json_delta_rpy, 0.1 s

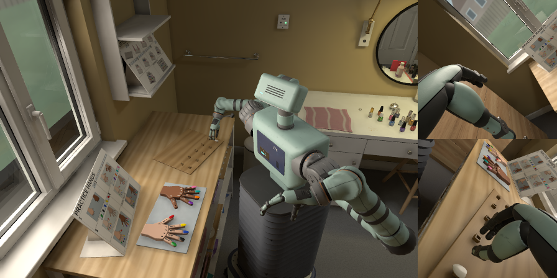R 59 -563 851, 3 3 -100, 87 49 4, 21, tips 13 22 105, 18 56 105, 3 56 106. L 354 363 1250, 38 -18 -91, -82 38 -42, 81, tips 13 10 103, 18 -89 104, 3 -90 105. Base. Camera 783 802 1930, -37 -73 -58, -88 47 -3

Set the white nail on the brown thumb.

{"right": {"position": {"x": -5.8, "y": -6.5, "z": -1.1}, "grip": 0.27}}
